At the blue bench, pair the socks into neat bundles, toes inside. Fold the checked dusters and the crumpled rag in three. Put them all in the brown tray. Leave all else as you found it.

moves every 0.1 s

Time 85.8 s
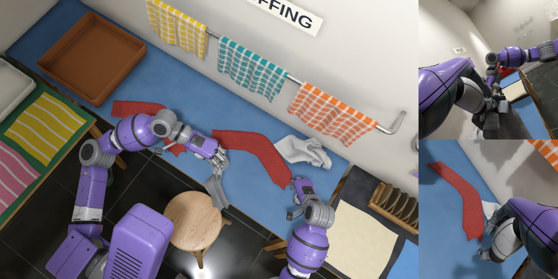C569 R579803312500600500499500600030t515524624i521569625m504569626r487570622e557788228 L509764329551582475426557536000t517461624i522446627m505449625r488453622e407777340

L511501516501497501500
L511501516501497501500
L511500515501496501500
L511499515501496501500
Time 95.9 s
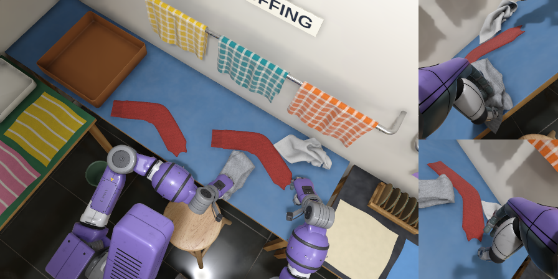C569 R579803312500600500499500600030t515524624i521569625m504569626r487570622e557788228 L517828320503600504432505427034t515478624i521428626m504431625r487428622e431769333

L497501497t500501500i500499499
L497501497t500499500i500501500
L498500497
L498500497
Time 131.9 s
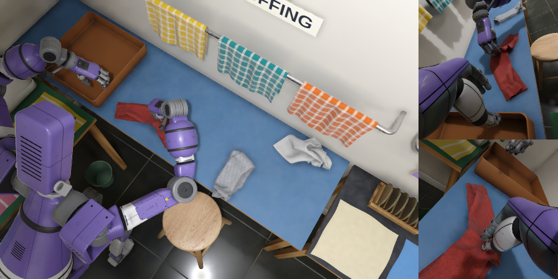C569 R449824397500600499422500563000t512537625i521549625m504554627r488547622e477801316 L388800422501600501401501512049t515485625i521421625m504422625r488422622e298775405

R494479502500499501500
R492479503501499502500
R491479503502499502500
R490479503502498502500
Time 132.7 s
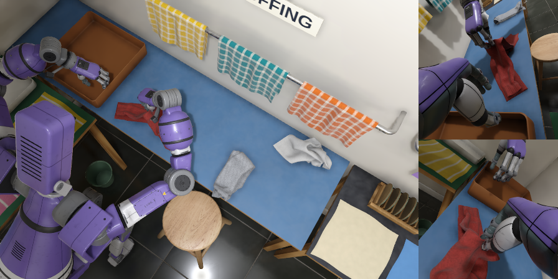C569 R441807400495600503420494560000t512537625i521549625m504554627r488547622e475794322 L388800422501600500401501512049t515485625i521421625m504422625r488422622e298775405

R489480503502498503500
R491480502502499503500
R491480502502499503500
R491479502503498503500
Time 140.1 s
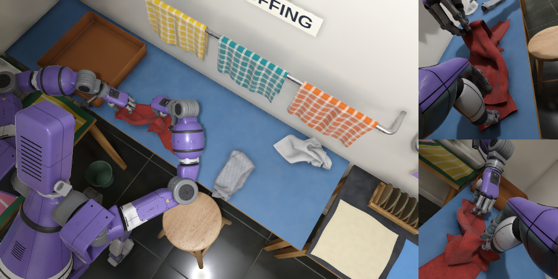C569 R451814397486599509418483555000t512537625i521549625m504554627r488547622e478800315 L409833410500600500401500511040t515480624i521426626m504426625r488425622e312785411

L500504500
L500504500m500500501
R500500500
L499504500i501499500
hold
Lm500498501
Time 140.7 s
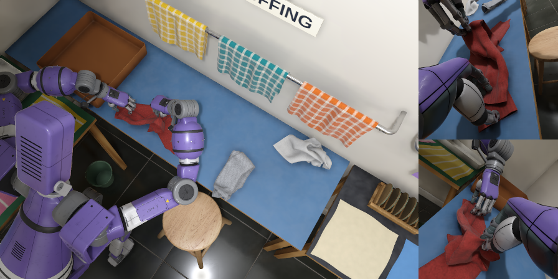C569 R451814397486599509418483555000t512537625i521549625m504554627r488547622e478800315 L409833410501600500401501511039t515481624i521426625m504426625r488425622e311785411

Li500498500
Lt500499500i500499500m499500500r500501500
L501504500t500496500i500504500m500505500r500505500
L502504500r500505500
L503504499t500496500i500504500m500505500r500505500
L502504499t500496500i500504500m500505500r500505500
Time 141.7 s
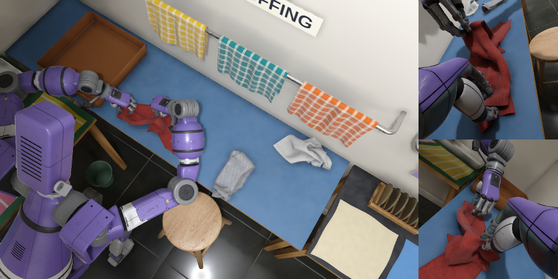C569 R451814397486599509418483555000t512537625i521549625m504554627r488547622e478800315 L412833409501600500401501512022t515473624i521436625m504437625r488437622e314786411

L503504500t500496500m500504500r500505500
L503504500t500496500i500502501m500504501r500506500
L503503500t500495500i500502501m500504501r500506500
L503504500t500495500i500502501m500504501r500506500
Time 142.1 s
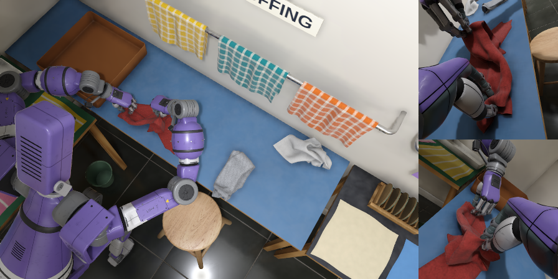C569 R451814397486599509418483555000t512537625i521549625m504554627r488547622e478800315 L413833409500600500401500512013t515469624i521441625m504442625r488444622e315786412

L503504500t500495500i500503501m500504500r500506500
L503504500t500495500i500503501m500505500r500506500
Lt499495500i500503501r500506500
Lt499494499i500504500m500504500r500505500
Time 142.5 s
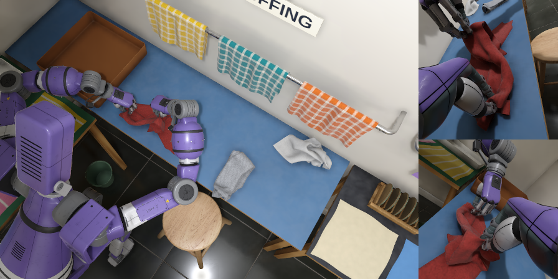C569 R451814397486599509418483555000t512537625i521549625m504554627r488547622e478800315 L414833409500600500401500511006t515467625i521446625m504447625r487451622e316786412

L500504500t500492499i500505500m500505500
Lt500497499i500505499
Li500506499m500506500
Lt501485496i500507498m500503498
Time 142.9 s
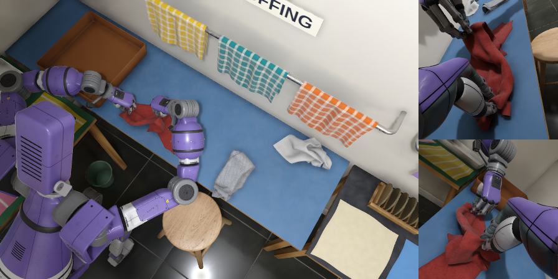C569 R451814397486599509418483555000t512537625i521549625m504554627r488547622e478800315 L415833409500600500401500511004t515468625i521449626m504450626r488453622e317785412

Lt502470489i499514494m501506496
Rt508542478m501485491 Lt505458480i498521489m501510493
Rt506529487i498489495m501493495r499506500 Lt505458478i497522488
R501499500t504505496i500507500m499505497r499513500 L499504500
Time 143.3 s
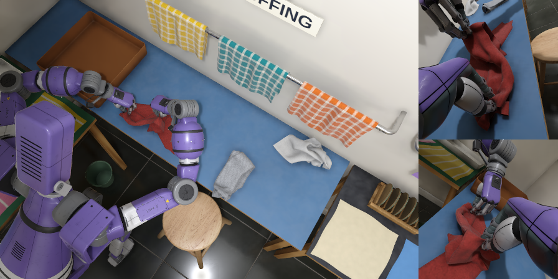C569 R451814397486599509418483555000t512538625i520551626m506555627r487550622e478800315 L414833409500600500401500511001t515465625i521449626m503449625r488453622e317785412

Rt503489499i500511499m498511498r500517501
R501499500t503487499i502517500m499513499r501511500 Lt505460479m502512494
Rt502485500i501516499m500511500r501509499
R501499500t500494500i500508500m500504500r500505499
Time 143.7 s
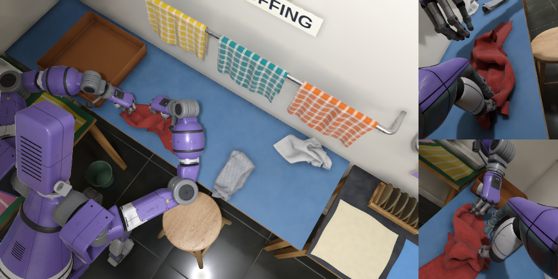C569 R452814397486599509418483555025t515527624i521567625m504567625r488564622e478800315 L414833409500600500401500511001t516464625i521449626m508449626r488453622e317785412

R501499500t500499501i500501500
R501499500
Ri500498500
Rt500501500i500499500
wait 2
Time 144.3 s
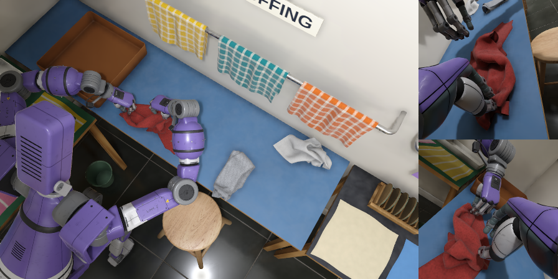C569 R452813396486599509418483555027t515526625i521567625m504568625r488568621e478800315 L414833409500600500401500511001t516464625i521449626m508449626r488453622e317785412

R503492499500501500500 L501500499
R506484496501502500500 L503495499
R510479492501504500500 L506488498500500499500
R513479489501504500500 L509481498500499498500
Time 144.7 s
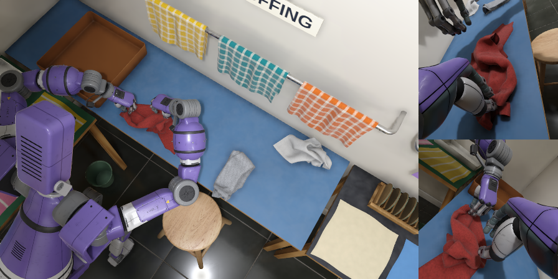C569 R454808395486599510420483558026t515526625i521567625m504568625r488568621e479797314 L416831409500600500401500511001t516464625i521448626m509449626r488453622e318785412

R517481486500505500500 L511475497500499495500
R519486484500504500500 L513473497499500493500
R520490482500504500500 L514471496499500492500
R522490480500504501500 L515469496499500492500e504490500
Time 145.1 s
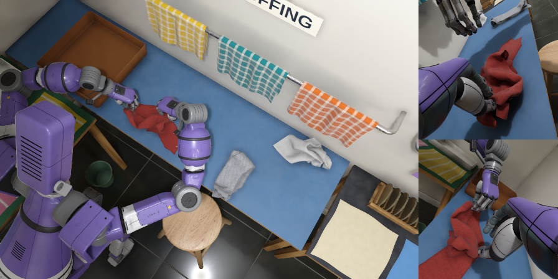C569 R462802389487598512424483562026t515526625i521567625m504568625r488568621e482795308 L421820407509600499401509511000t516464625i521448626m509449626r488453622e319782412

R523492479500505501500 L515467495499500492500
R523493479500504500500 L514468495499500492500
R521495480499504500500 L513469494499500492500
R521496480499504500500e505497480 L512468494499500492500
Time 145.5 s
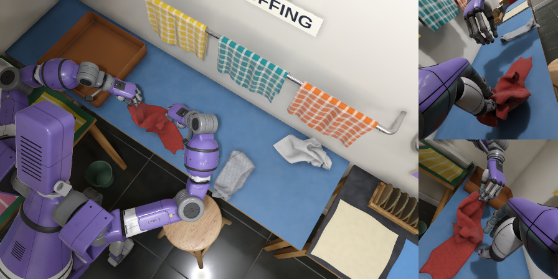C569 R471799380487598512428482567026t515526625i521567625m504568625r488568621e485794300 L427807405520598497403520511000t516464625i521448626m509448626r488453622e322779412

R520497481500504500500e505497479 L511467493499500492500
R518498483501504500500 L510469493499500493500
R517498483501504501500 L510468492500500493500
R517498483501504502500 L509468492500500493500e506489499
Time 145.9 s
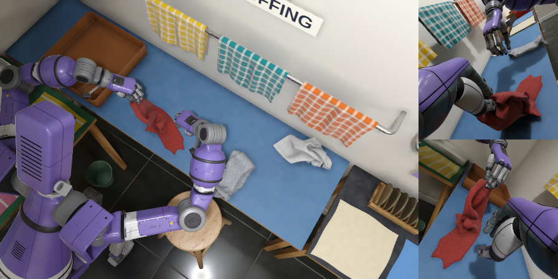C569 R479797372487598514432481571026t515526625i521567625m504568625r488568621e487793291 L432793402530595497405530510000t516463625i521448626m509448626r488453622e324775412

R516499484501504502500 L508469492499500493500e503487498
R516499485502504501500 L508468492499500493500
R514499485502504501500 L508467492499500493500
R513501486501504501500 L508469493499500494500
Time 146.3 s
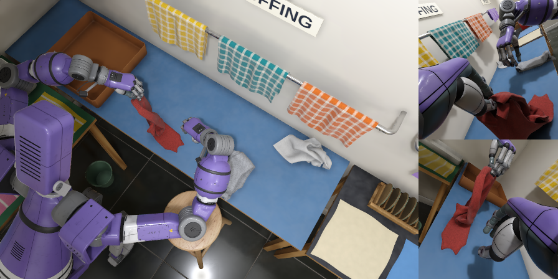C569 R485797366486598517437478574026t515526625i521567625m504568625r488568621e487794284 L436780399539592496409539510000t516463625i521448626m509448626r488453622e326771411

R513499488501504501500 L507467494499500493500
R511499489501504501500 L505468494499500493500
R509500489501503501500 L503467495499500493500
R508500490501503501500 L502467495500500494500e503488497
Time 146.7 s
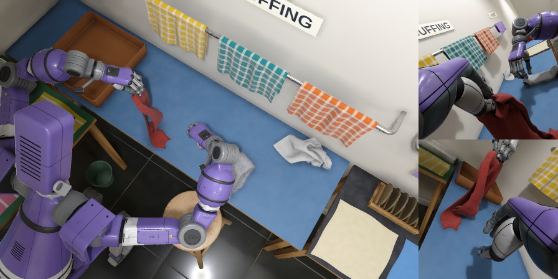C569 R490797361486597520441476577026t515526625i521567625m504568625r488568621e487794279 L438766396548588494413548509000t516463625i522448626m509448627r488453622e328767411

R508500491501502501500 L501468494500500494500e501486496
R507500492501502501500 L500467493499500494500
R506499492501502501500 L499466493499500494500
R505500493501502500500 L498467493499500494500
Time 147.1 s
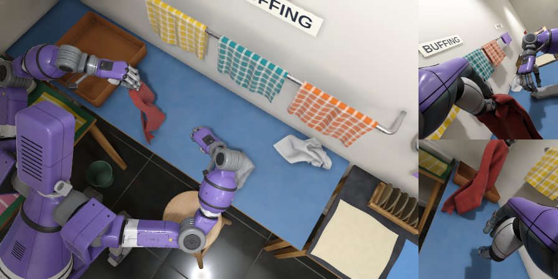C569 R492797358485596522444474579026t515526625i521567625m504568625r488568621e487795275 L439752393554584494417555509000t516463625i522447626m509448627r488453622e329762409

R504501494501502500500 L497470494500500495500
R503501495500502501500 L496472495500500495500
R502500496500502501500e499497492 L497478496500500496500
L498484497499500497500
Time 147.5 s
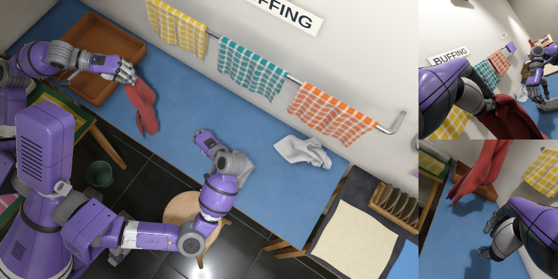C569 R494797356485596523447473580026t515526625i521567625m504568625r488568621e487794272 L438741391560580493421560509000t516463624i522447626m509448627r488453622e329759408

L499491498
hold
hold
hold
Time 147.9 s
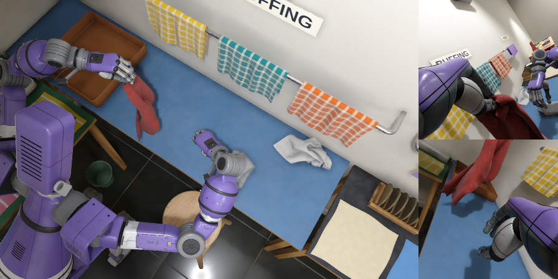C569 R494797356485596523447473580026t515526625i521567625m504568625r488568621e487794272 L437738391561579493421561508000t516463624i522447626m509448627r488453622e329758408

R500500499
hold
hold
hold
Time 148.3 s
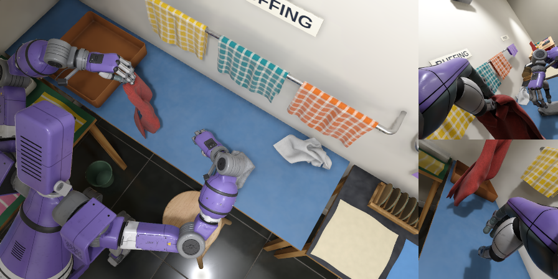C569 R494797355485596523447473580026t515526625i521567625m504568625r488568621e487794271 L437738391561579493421561508000t516463624i522447626m509448627r488453622e329758408

hold
hold
hold
hold
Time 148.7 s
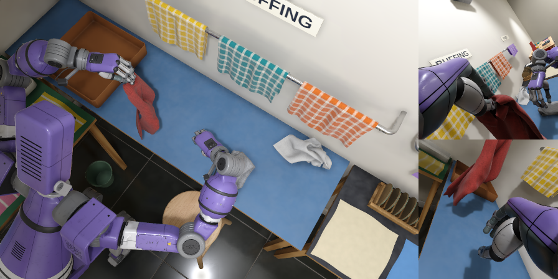C569 R494797355485596523447473580026t515526625i521567625m504568625r488568621e487794271 L437738391561579493421561508000t516463624i522447626m509448627r488453622e329758408

hold
hold
hold
hold
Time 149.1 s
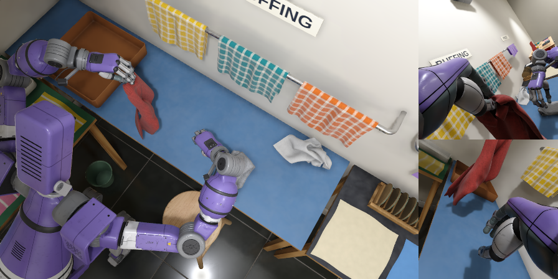C569 R494797355485596523447473580026t515526625i521567625m504568625r488568621e487794271 L437738391561579493421561508000t516463624i522447626m509448627r488453622e329758408

hold
L499499501
L498498504500498500500
R501500500 L496496508500496499500
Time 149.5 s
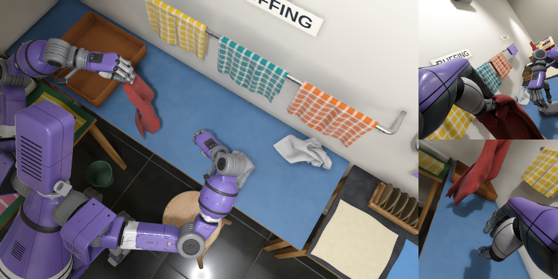C569 R494797355485596523447473580026t515526625i521567625m504568625r488568621e487794271 L437738391561579493421561507000t516463624i522447626m509448627r488453622e329758408

R501500499 L494495512501494499500
R502500498 L493495516501493499500
R502500498 L492494518500492499500
R502499498 L491494517500492499500e494501500
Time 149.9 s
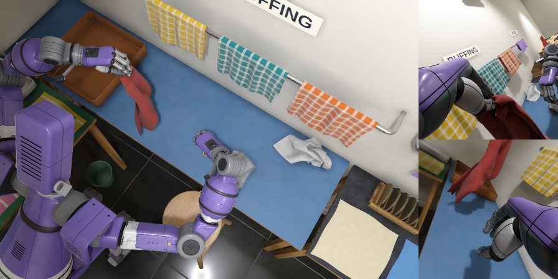C569 R495797355485596523447473580026t515526625i521567625m504568625r488568621e487794271 L434736398562578500422562500000t516463624i522447626m509448627r488453622e326757407

R502499498 L491495517500492500500e495501500
R502499497 L491496517500492500500
R502500497 L491496516501492499500
R502500497 L490497515501492499500
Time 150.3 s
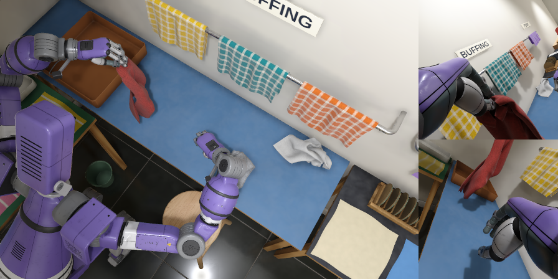C569 R495797354485596523447473580026t515526625i521567625m504568625r488568621e487794271 L431734405563578507423563492000t516463624i522447626m509447627r488453622e323757407

R503500497 L490498516500492499500e493502500
R503500497 L489498516500492499500e496506502
R503500497 L489499515500492499500
R503499497 L489499514500492499500
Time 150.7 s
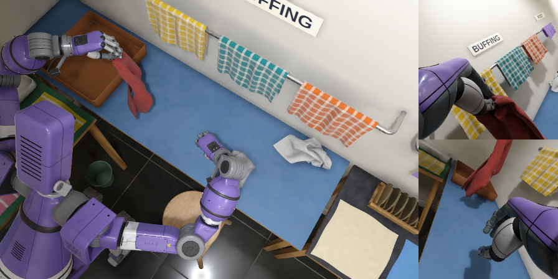C569 R497796352485596523447473580026t515526625i521567625m504568625r488568621e487793270 L426733412562577514425564483000t516462624i522447626m509447627r488453622e320759408

R503499497 L488499514500492500500
R503499496 L487499515501491500500
R503500496 L485500515501491500500
R504499496 L484501516500491500500
